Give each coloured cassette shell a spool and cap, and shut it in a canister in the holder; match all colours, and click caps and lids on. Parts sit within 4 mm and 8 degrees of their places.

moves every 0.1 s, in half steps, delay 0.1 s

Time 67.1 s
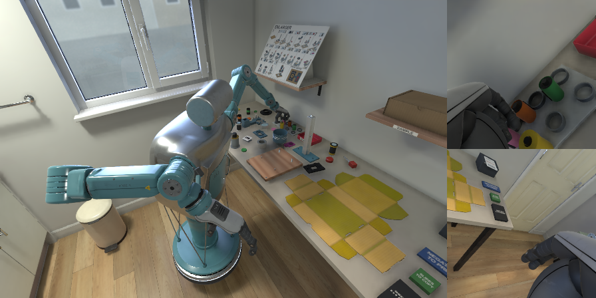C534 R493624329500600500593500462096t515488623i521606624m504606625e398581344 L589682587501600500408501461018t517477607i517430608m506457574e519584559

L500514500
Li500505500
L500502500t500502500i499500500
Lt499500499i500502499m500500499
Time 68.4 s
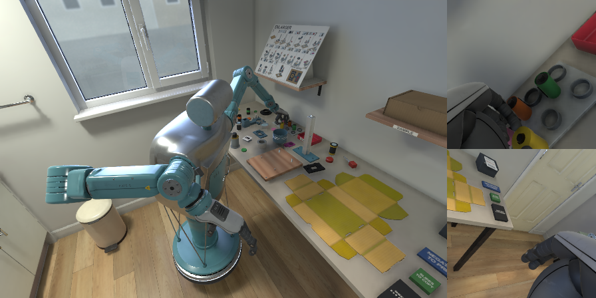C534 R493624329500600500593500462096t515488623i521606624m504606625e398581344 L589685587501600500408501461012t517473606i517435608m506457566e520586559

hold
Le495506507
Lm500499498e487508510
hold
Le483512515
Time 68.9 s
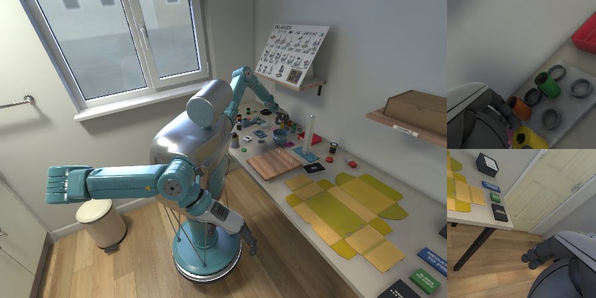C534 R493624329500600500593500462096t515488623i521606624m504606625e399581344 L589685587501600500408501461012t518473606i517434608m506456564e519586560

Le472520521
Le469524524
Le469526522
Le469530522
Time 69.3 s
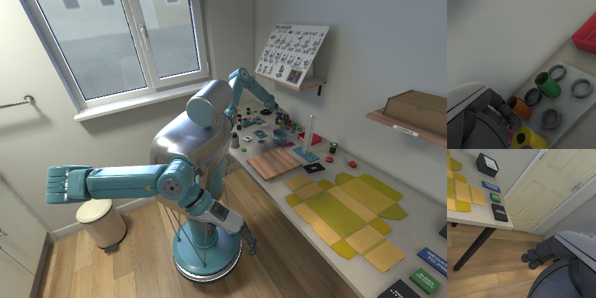C534 R493624329500600500593500462096t515488623i521606624m504606625e399581344 L589685587501600500408501461012t518473606i517434608m506456563e514590563

Le469532522
Le472532521
Le475534518
Le476534516
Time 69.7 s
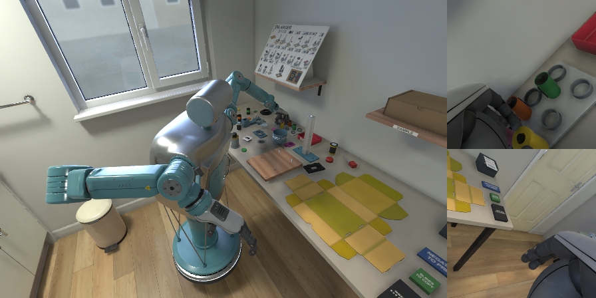C534 R493624329500600500593500462096t515488623i521606624m504606625e399581344 L589685587501600500408501461012t518473606i517434608m506456563e506598569

Le477534514
L500502500e480536513
Le480536511
Le483536510
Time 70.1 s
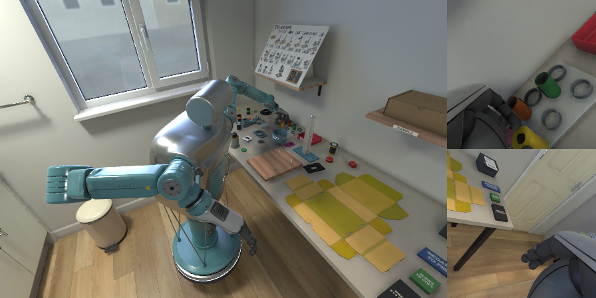C534 R493624329500600500593500462096t515488623i521606624m504606625e399581344 L589685587501600500408501461012t518473606i517434608m506456563e502603571

Le484536509
L500494500e487526506
L500480500e490510503
L493468497e485494500
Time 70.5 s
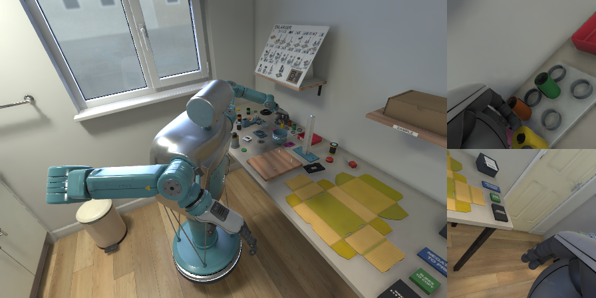C534 R493624329500600500593500462096t515488623i521606624m504606625e399582344 L589685587501600500408500461012t518473607i517434608m506456563e499610573

L480464490502502501500e474486500
L462464482
L444464473499502502500
L428466465
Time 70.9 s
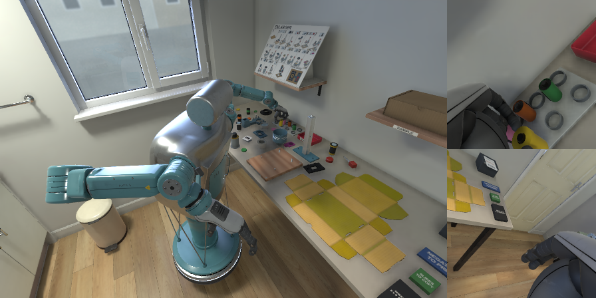C534 R493624329500600500593500462096t515488623i521606624m504606625e398581344 L585678585500600501408501462012t518473607i517435608m506456563e493607573

L421466462
L422470462500502500500
L432476466
L446482474499502502500e445488480
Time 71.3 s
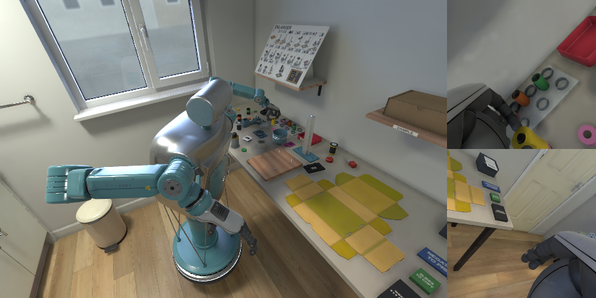C534 R493624329500600500593500462096t515488623i521606624m504606625e399581344 L569671577500600501407500463012t518473607i517435608m506456563e477600570

L463488481
L478492489t499494497i501508496m500499500
hold
L498500499
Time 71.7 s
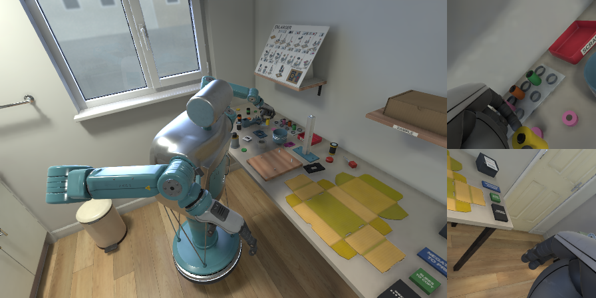C534 R493624329500600500593500462096t515488623i521606624m504606625e399581344 L560668573500600501407500463012t518473607i517435608m506455563e468598566

hold
hold
B500501503
B498503512
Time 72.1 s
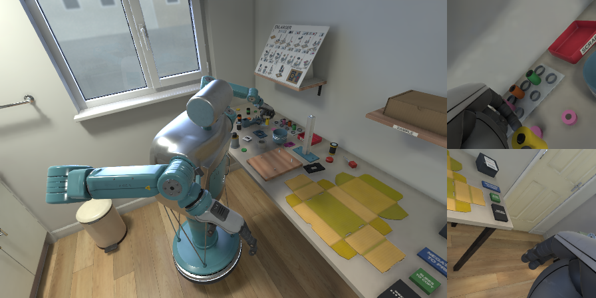C534 R493624329500600500593500462096t515488623i521606624m504606625e399581345 L559668573499600500407500463013t517472607i517435608m506455563e467598566

B496506524
B494508537
B493511548
B491513558
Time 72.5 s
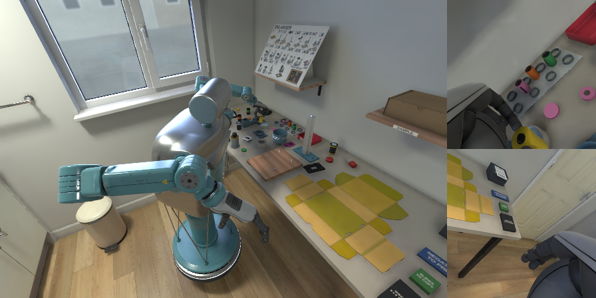C534 R504624337500600500596500471096t515488623i521606624m504606625e406581344 L548668586499600500411499455013t517472607i517435608m506455563e459598570

B489515565
B488516570
B488516573
B489516573
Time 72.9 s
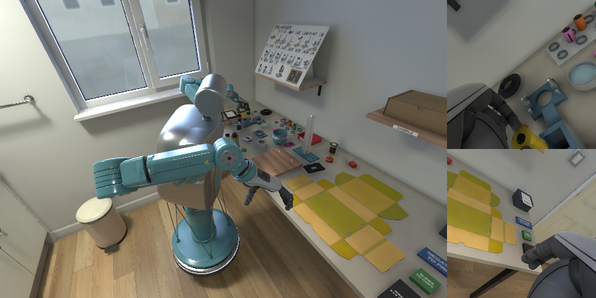C534 R524624361500600500600500491096t515488623i521606624m504606625e426581347 L516668614499600500422500438013t517472607i517435608m506455563e434598579

B489516571
B489516568
B490514562
B492512553
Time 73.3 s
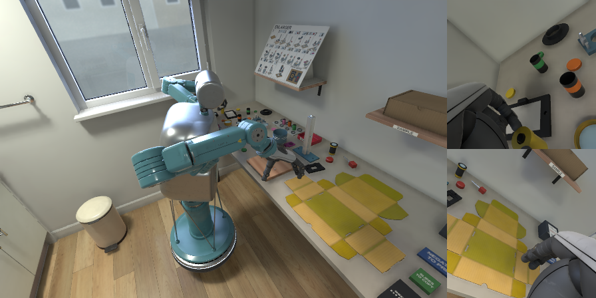C534 R540624390500600500599500513096t515488623i521606624m504606625e448581355 L477668634499600500437500422013t517472607i517435608m506455563e404598583

B493510542
B495507531
B497504519
hold
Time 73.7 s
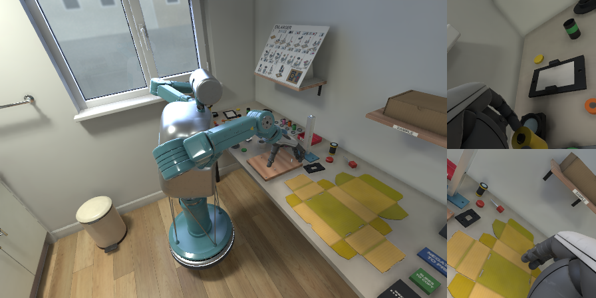C534 R546624407500600500597500525096t515488623i521606624m504606625e460581362 L454668642499600500447500415013t517472606i517435608m506455563e385598582

hold
hold
Lt501494498
hold
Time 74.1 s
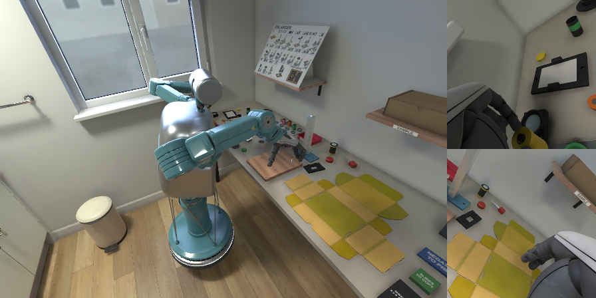C534 R546624407500600500597500525096t515488623i521606624m504606625e461581363 L454668642499600500447500415013t517472607i517435608m506455563e384598582

hold
hold
L495494507503502499500
L491488516504506500500
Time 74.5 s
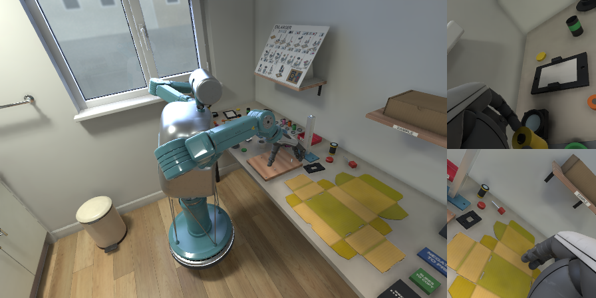C534 R546624407500600500597500525096t515488623i521606624m504606625e461581363 L454668642499600500447500415013t517473607i517435608m506455563e384598582

L484492530505508498500
L479500537504510495500
L484508530499508497500
L494512515495504502500
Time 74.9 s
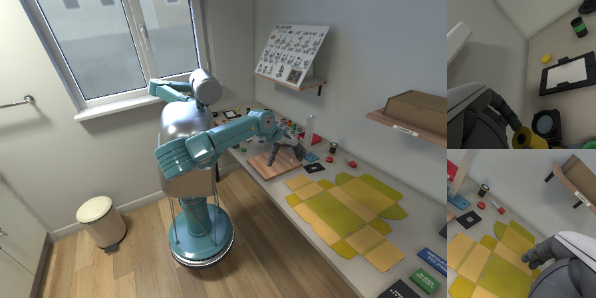C534 R546624407500600500597500525096t515488623i521606624m504606625e461581363 L450667649501600503442503419013t517473607i517435608m506455563e383599581

L500508504495502502500
hold
hold
hold
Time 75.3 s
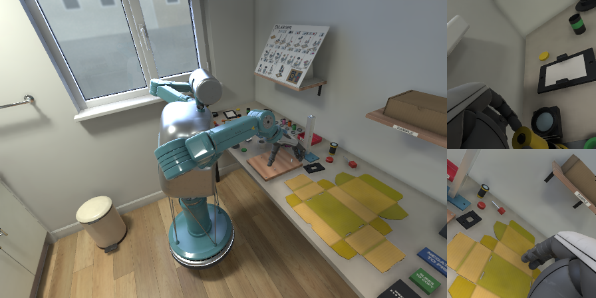C534 R546624407500600500597500525096t515488623i521606624m504606625e461581363 L450668650500600500441500419013t517473607i517435608m506455563e384600583

hold
hold
L500502500
L497512501499500502500
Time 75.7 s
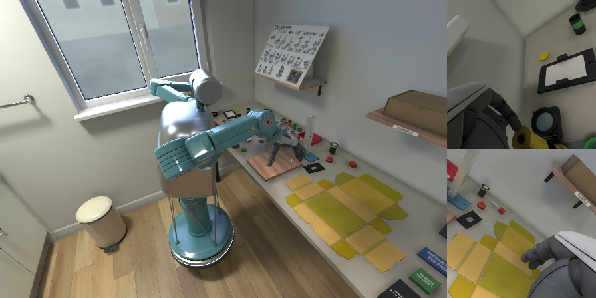C534 R546624407500600500597500525096t515488623i521606624m504606625e461581363 L450668650500600500441500419013t517473607i517435608m506455563e384600583

L497522501
L499524502
L500524500
L500524500
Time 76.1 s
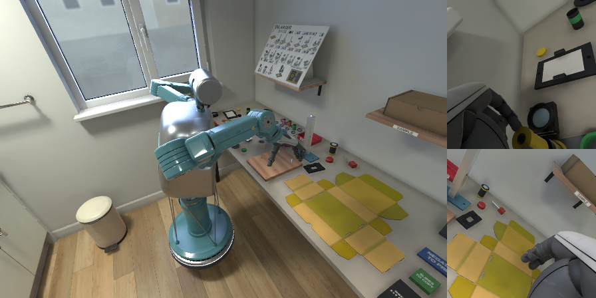C534 R546624407500600500597500525096t515488623i521606624m504606625e461581363 L449672650500600500441500419013t517473607i517435608m506455563e385600584

L500524500
L499524502
L500526500
L500522500
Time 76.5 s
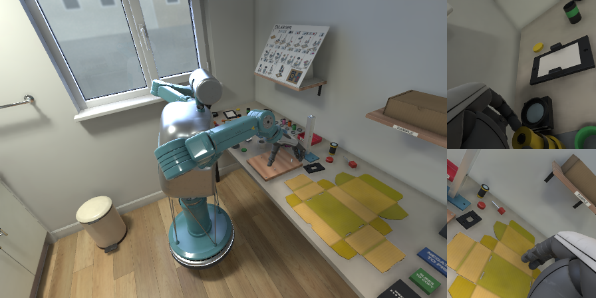C534 R546624407500600500597500525096t515488623i521606624m504606625e461581363 L449678650500600500441500419013t517473607i517435608m506455563e385602586

L500516500
hold
L500502500
hold
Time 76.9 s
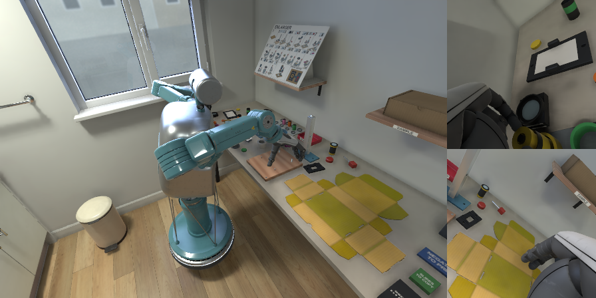C534 R546624407500600500597500525096t515488623i521606624m504606625e461581363 L449680650500600500441500419013t517473607i517435608m506455563e386603587

hold
L500502500t500497499i501504498
Lt499500500i500501500
Lt500501500i500499500
Lt500502500i500498500
L500498500t500503500i500497500
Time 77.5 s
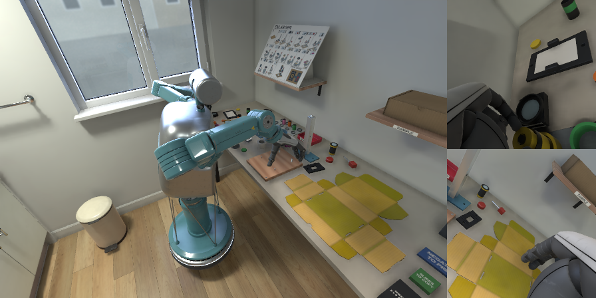C534 R546624407500600500597500525096t515488623i521606624m504606625e461581363 L449681650500600500441500419014t517474607i517434608m506455563e386603587

L500494500t500503500
L500482500i500497500m500501503
L506472502500498500500m500501506
L523474512500492500500m500500506e508500512
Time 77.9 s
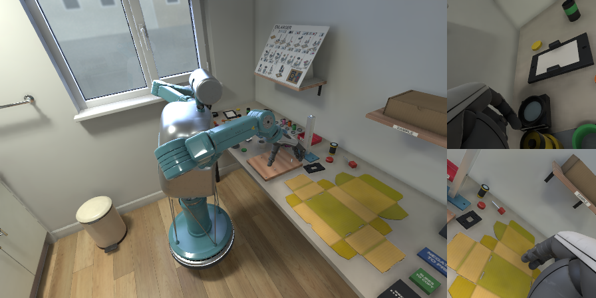C534 R546624407500600500597500525096t515488623i521606624m504606625e461581363 L450678650500600500441500419019t517477607i517430608m506455564e386602586

L542486523500488500500t499502500i499498500m500500506e523510533
L567494538500482500500t499505500i499495500m500500505e543516554
L583500544500478500500m500501504e559524567
L595504549502476501500e572534574
